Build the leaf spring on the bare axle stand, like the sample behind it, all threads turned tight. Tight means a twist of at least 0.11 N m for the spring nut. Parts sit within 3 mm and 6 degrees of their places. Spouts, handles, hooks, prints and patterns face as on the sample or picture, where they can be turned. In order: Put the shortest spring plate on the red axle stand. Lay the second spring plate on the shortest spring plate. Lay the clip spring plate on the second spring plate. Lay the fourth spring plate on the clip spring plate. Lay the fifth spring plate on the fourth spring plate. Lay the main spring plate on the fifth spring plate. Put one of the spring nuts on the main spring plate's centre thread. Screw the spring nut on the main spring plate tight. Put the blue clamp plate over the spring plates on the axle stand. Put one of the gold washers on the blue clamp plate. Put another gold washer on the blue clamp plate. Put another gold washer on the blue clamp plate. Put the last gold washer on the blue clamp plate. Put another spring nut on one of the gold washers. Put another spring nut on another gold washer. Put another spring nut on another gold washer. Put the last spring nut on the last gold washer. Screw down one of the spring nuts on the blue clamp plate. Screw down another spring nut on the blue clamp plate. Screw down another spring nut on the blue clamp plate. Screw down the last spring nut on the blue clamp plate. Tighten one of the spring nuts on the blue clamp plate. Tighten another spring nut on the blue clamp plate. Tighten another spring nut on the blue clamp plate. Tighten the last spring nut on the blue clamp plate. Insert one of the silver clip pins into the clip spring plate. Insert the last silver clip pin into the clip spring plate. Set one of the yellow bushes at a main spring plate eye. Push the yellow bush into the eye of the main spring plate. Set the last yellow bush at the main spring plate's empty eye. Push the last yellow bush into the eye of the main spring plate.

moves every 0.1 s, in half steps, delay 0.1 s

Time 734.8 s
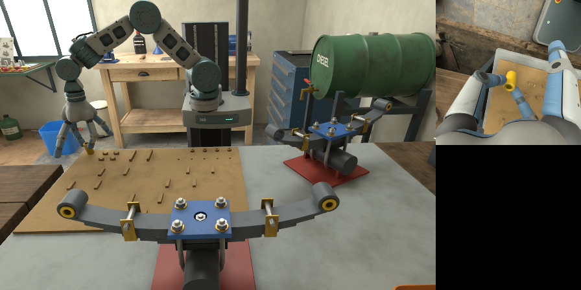C528 R380607462499600498587500451019t500482657i606500652m500520657r395500652e442507485

R494502483520500490500i500500499r502500501
R493502485t500506498i499500501m500490496r503500501
R494502487498500501500t500504498i498500501m500493497
R494504487495500503500i498500501r501500500
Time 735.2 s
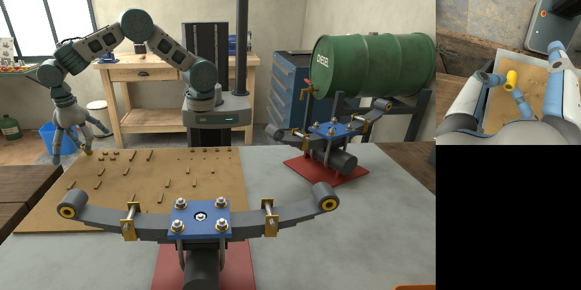C528 R379607459505599510587500451019t500482657i605500652m500520657r398500653e436512477

R494506487495500503500i501500499r498500499
R494508490495500503500i501500499
R492510488494500502500
R495510489494500502500
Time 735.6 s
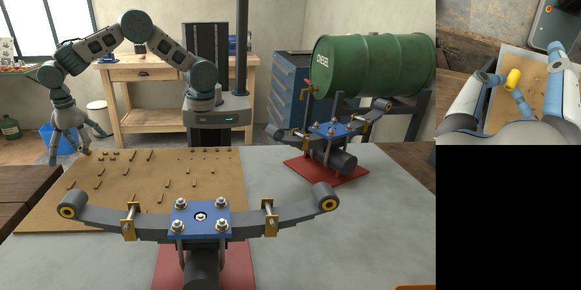C528 R377609456503600506587500451019t500482657i604500653m500520657r396500653e435513477

R495510492495500503500
R497512492493500504500
R497512492493500504500
R496512493495500503500i499500500m500492496
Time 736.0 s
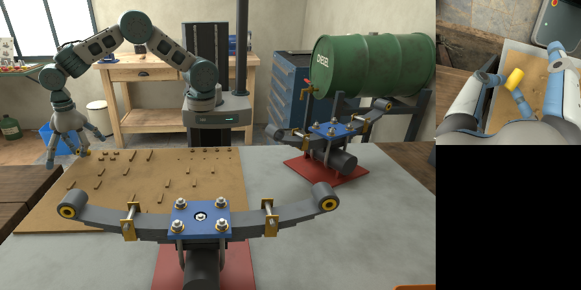C528 R376611454501600502587500451018t500482657i604500653m500520657r396500652e435513478

R496512493t500505498i499500501r501500501
R497514495i498500501r502500501
Ri498500501m500492496r503500502
Ri497500502r503500502
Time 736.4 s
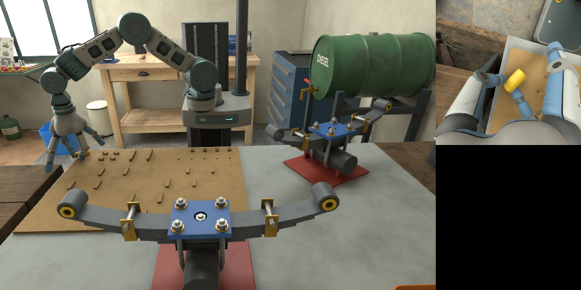C528 R376613453500600501587500451018t500482657i603500653m500519657r397500653e434514478

Rr503500501
Ri498500501m500492497
Rt500507497i500500499m500489495r500500499
Rt500513494i502500498m500480490r497500499
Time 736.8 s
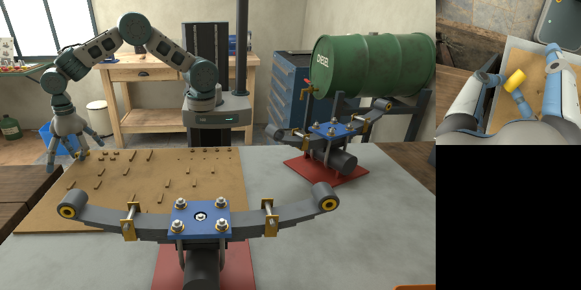C528 R376613453500600501587500451018t500482657i600500655m500519657r400500654e434514478

R500498500t500519490i502500499m500472483r498500499
R499488498t500519489i499500501m500472482r501500501
R500476500r503500502
R500470500t500518490i497500502r503500502
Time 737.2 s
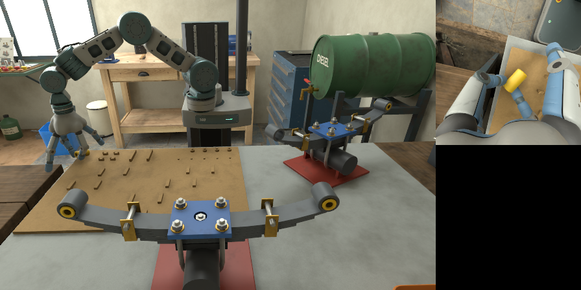C528 R375612453500600500587500451015t500484656i601500654m500518656r399500654e435514478

R500474500i497500501m500472482r503500501
R500484500
hold
hold
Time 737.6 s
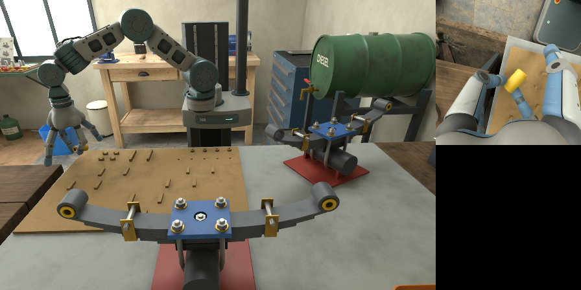C528 R376607453500600500587500451015t500484656i598500656m500518656r402500656e436512478

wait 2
R500492500500502500500
R502482499500506500500
R509468499497514499500
R522456498497522499500
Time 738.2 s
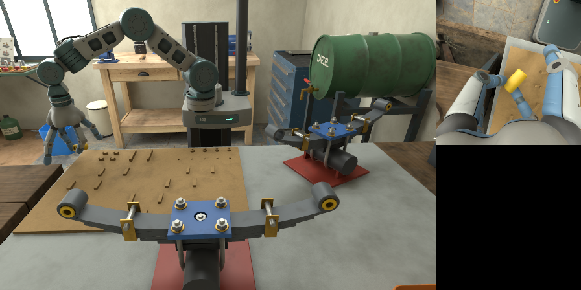C528 R376605453500600500586500450015t500484656i597500655m500518656r403500656e436511479

R544452495499530498500t500519489m500469480
R565456489499536498500t500522487m500465476
R582464487498538497500t500525484m500461471
R592470488498538497500t500528481m500458466
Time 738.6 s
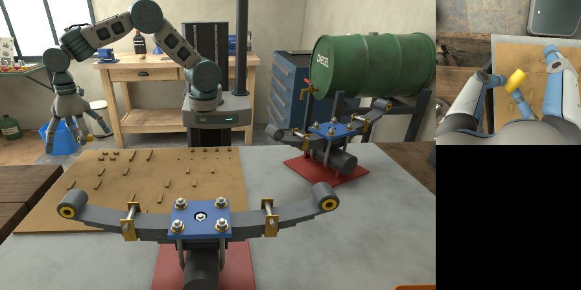C528 R384596451500600499574499432015t500484656i597500655m500518656r403500656e446505480

R598476487498538497500t500530479m500456463
R600478486498538497500
R600478486500538496500t500529480
R597476485500536496500
